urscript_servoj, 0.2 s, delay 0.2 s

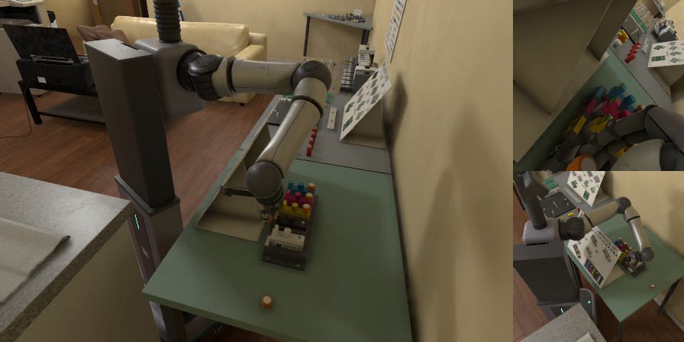R joints 109 60 -84 106 -100 102 -10, 7 -459 938, -1 1 -100, 90 44 -1, 14, tips 13 25 104, 20 51 105, 6 51 106, -8 36 47. Torso joints 828. Base. Camera -425 -857 1465, 58 60 -56, 73 -69 2
servoj([1.8965, 1.0533, -1.4578, 1.8491, -1.7489, 1.7723, -0.1795])
rq_move(211)
set_thumb([0.013, 0.025, 0.104])
set_index([0.020, 0.051, 0.105])
set_middle([0.006, 0.051, 0.106])
set_ring([-0.008, 0.036, 0.047])
set_torso([0.828])
set_base([0.000, 0.000, 0.0000])

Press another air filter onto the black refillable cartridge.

servoj([1.9311, 0.8920, -1.3777, 1.8358, -1.5256, 1.6871, 0.2447])
rq_move(255)
set_thumb([0.015, 0.044, 0.097])
set_index([0.018, 0.042, 0.102])
set_middle([0.005, 0.040, 0.101])
set_base([0.000, 0.000, 0.0002])
